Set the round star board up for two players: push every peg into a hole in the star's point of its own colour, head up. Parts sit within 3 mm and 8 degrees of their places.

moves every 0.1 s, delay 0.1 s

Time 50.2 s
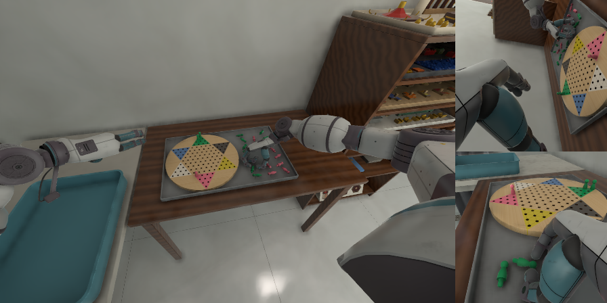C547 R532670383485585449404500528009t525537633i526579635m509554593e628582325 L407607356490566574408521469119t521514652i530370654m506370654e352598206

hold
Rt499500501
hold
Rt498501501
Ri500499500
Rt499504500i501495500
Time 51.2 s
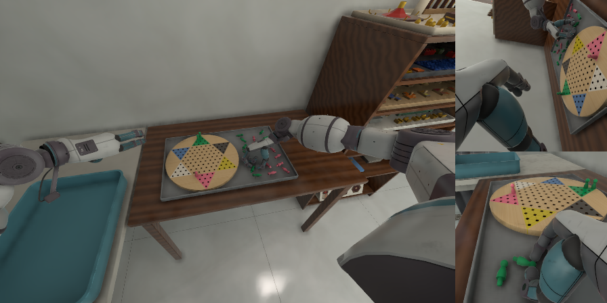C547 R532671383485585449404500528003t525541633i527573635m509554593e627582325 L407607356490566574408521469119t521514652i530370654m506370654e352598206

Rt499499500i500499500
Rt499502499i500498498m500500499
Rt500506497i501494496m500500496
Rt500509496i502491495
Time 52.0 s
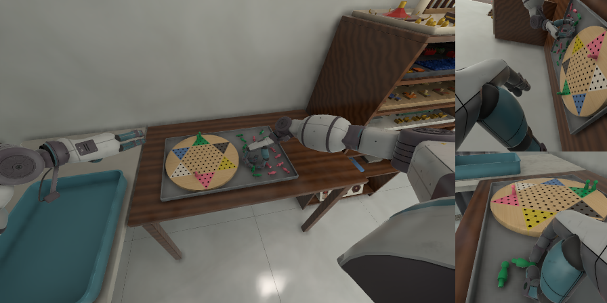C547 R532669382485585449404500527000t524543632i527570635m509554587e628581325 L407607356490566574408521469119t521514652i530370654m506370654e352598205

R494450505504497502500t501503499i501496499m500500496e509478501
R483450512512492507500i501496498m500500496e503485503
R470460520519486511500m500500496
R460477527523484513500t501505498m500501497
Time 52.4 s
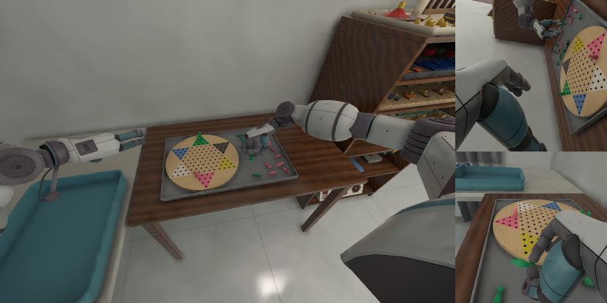C547 R527650387483590459402490518000t525543633i528570635m509554581e631574326 L407607356490566574407521469119t521514652i530370654m506370654e352598206

R455490532525484513500t501504499m500501498
R453498532525485512500t501505498e468519517
R453498532526486511500t501506498i501494497e467517516
R453498532527487511500t501507497e467518514
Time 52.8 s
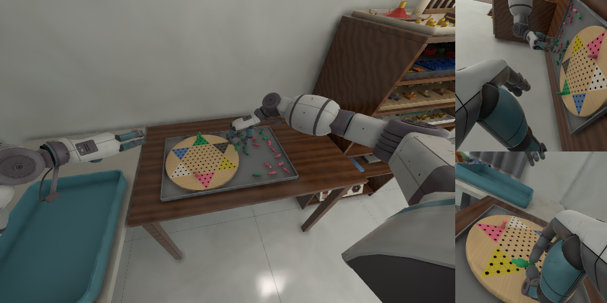C547 R507645401473595488405471488000t525543633i528570635m509555579e620581332 L407607356490566574408521468119t521514652i530370654m506370654e352598205

R453499532528487510500t501508497i501492496e466519513
R453500532529488509500t501509496e465519512
R453500532530488509500i501491495e464518510
R453501532530489509500t502511496i502489495e463517509
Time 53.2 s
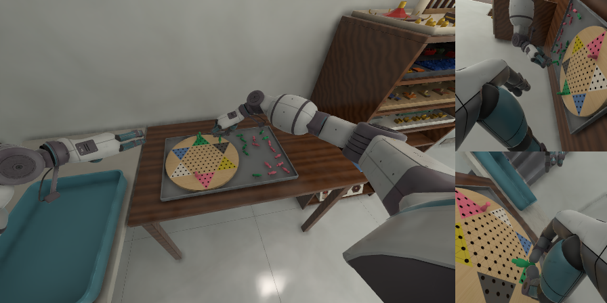C547 R487644417459589520415470457000t525543633i527570635m509555579e605588338 L407607356490566574408521468119t521514652i530370654m506370654e352598206

R454501531531489508500
R457502528534489507500
R464506524536490507500
R477510516528493505500
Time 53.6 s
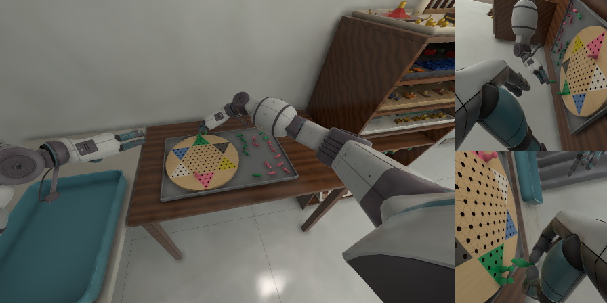C547 R467644431443567548427487432000t525543634i527570636m509555579e588596341 L407607356490566574408521468119t521514652i530370654m506370654e352598206

R489511508517497502500
R497508503508499501500
Rt502509496i502491495e502501499
R501502499t501506497i501494497m500501499
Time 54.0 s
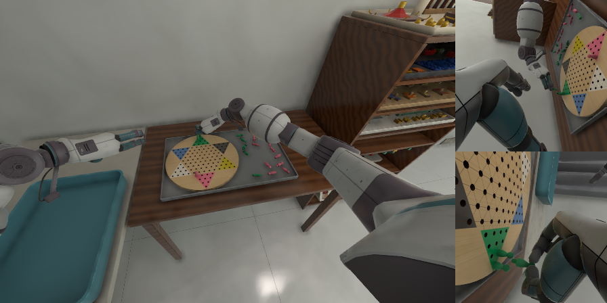C547 R462647435438553558431500427000t525543634i527570636m509555579e582603339 L407607356490566574408521469119t521514652i530370654m506370654e352598206

Rt501505497i501495497
hold
hold
R500509500503501497500t501505498
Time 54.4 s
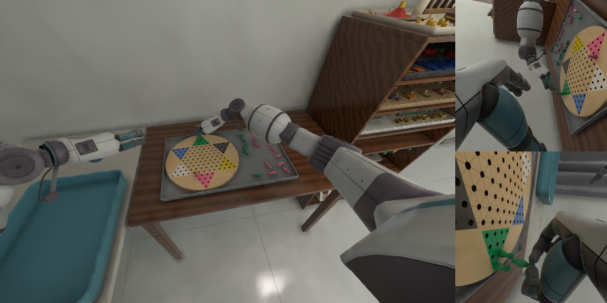C547 R462647434438553559431501427000t525543633i527570636m509556578e583602339 L407607356490566574408521469119t521514652i530370654m506370654e352598205

R501517499505500494500
R501519498
R500516499
R500512500
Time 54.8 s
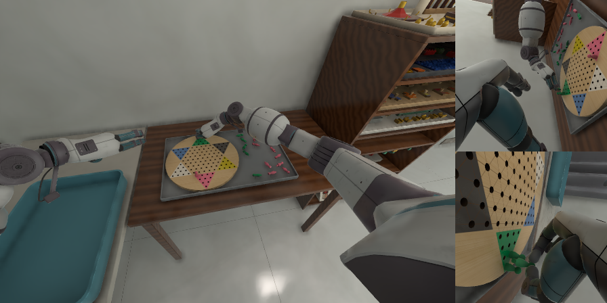C547 R463653434441553561432507427000t525543633i528570636m509556578e583603339 L407607356490566574408521469119t521514652i530370654m506370654e352598206

R500505500
hold
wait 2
R501501501
hold
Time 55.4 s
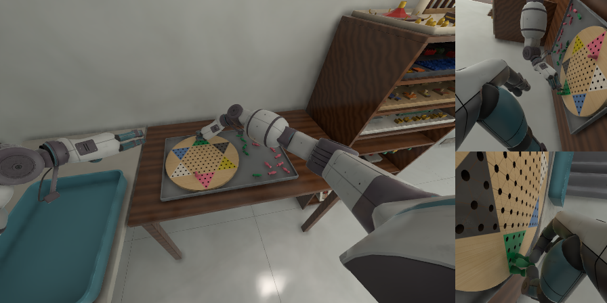C547 R463655434441553561431507428000t525543633i528570636m509556578e582604338 L407607356490566574408521469119t521514652i530370654m506370654e352598206

R501502500
R500502500
R500503500
R500502500
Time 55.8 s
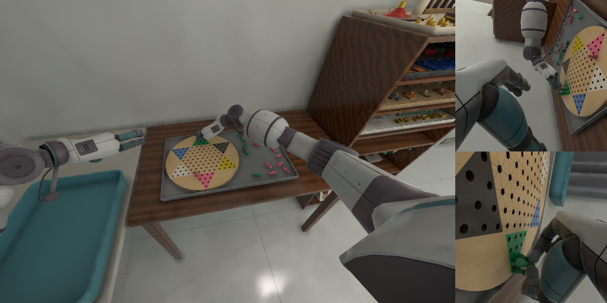C547 R463656434441553561432507428000t525543633i528570636m509556578e582605338 L407607356490566574408521469119t521514652i530370654m506370654e352598205

R500502500
hold
hold
hold
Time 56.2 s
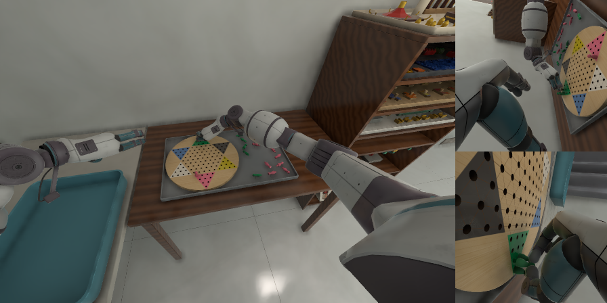C547 R463657434441553561431507428000t525543633i528570636m509556578e581605338 L407607356490566574408521469119t521514652i530370654m506370654e352598205

R500501500
R500503500
R500504499
R499504499
R499503500
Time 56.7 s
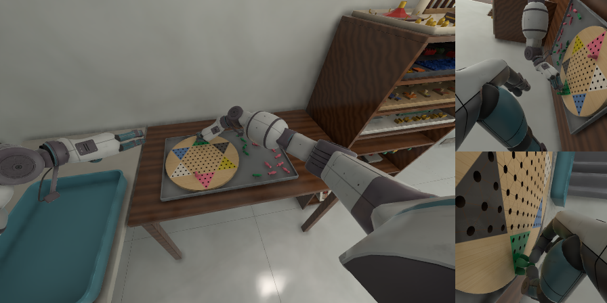C547 R463658434441553561431507428000t525543633i528570636m509556578e581606338 L407607356490566574408521469119t521514652i530370654m506370654e352598205

R500502500
hold
hold
hold
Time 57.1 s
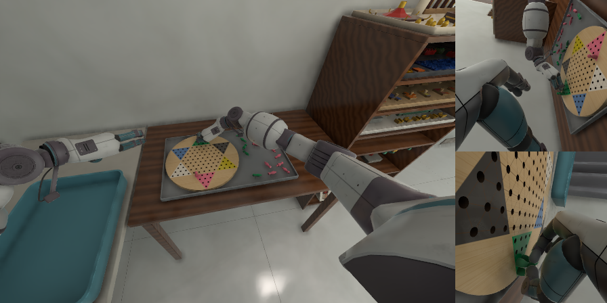C547 R463659434441553561431507428000t525543633i528570636m509556578e581606338 L407607356490566574408521469119t521514652i530370654m506370654e352598205

Rt501503499i500498499
Rt501500500i500499500
R500501500t500499500i500501500
Rt500499500
Rt500499500i500502500
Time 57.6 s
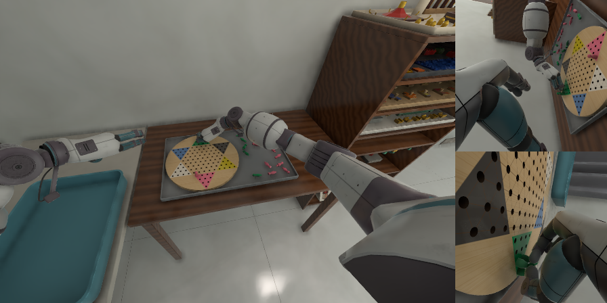C547 R463659434441553561431507428001t525542634i527570636m509556578e581606338 L407607356490566574408521469119t521514652i530370654m506370654e352598206

Rt500497500i500504500m500499503
Rt499494500i499507500m500499507
Ri499507499
Rt499498500m500500507
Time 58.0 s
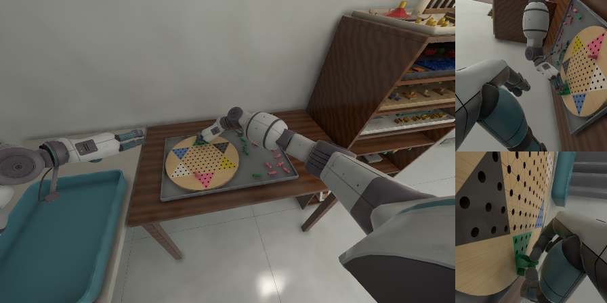C547 R463659434441553561431507428007t525538633i527576636m509555583e581606338 L407607356490566574408521469119t521514652i530370654m506370654e352598205

Rm500500507
Rm500499506
R500499500m500499505
hold
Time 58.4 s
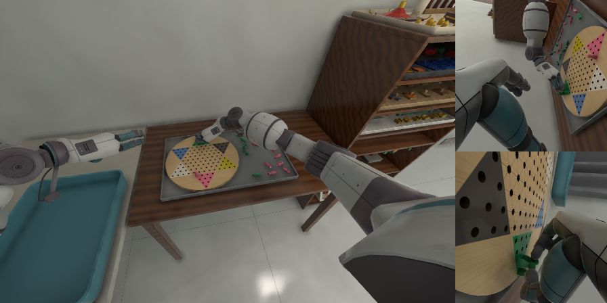C547 R463659434441553561431507428010t524537633i526579635m509555590e581606338 L407607356490566574408521469119t521514652i530370654m506370654e352598205

R500498500
R502494498e507494501
R506488494
R520483488498501498500
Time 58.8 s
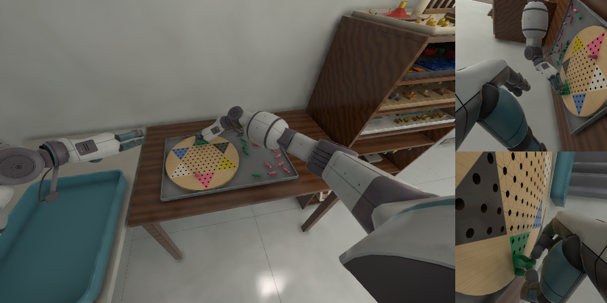C547 R463657434441553561431507428009t524537633i526579635m509554593e582605338 L407607356490566574408521469119t521514652i530370654m506370654e352598205

R538484479493502496500
R552487475490503495500e553478491
R557494473490503494500e553477487
R558499472490503494500e551478484
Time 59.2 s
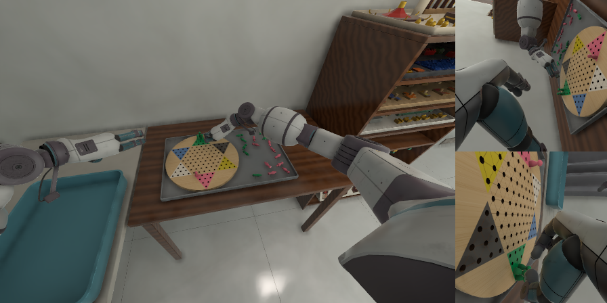C547 R480651424447562558429505430009t524537633i526579635m509554593e599598335 L407607356490566574407522469119t521514652i530370654m506370654e352598205

R557500472490503495500e548478482
R558501472490503495500e546477480
R558499472491503495500e544475479
R558501471491503494500e542473478
